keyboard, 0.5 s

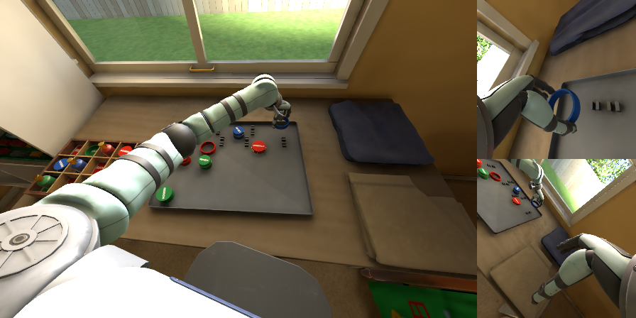R 413 207 9, 0 100 -1, -7 1 100, 81, tips 13 -10 103, 18 89 104, 3 90 105. L 142 472 487, 0 100 0, -78 0 -63, 40, tips 13 -4 105, 13 -76 106, 5 -37 55. Camera 548, -5 83 55, 100 6 0

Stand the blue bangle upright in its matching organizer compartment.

L> a110 r11 s43 x15 middle 0 0 -2
